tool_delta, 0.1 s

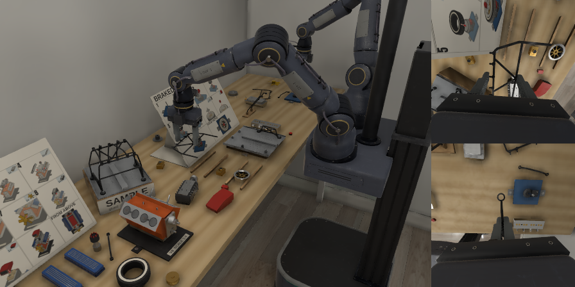R 405 592 1667, -1 100 0, 43 0 90, 3. L -119 603 1077, 0 100 0, 90 -1 -43, 61. Base. Camera 751, -1 50 87, 100 3 0

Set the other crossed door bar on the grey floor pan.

R506443499501500501497 L500500500500500500490 B500500500
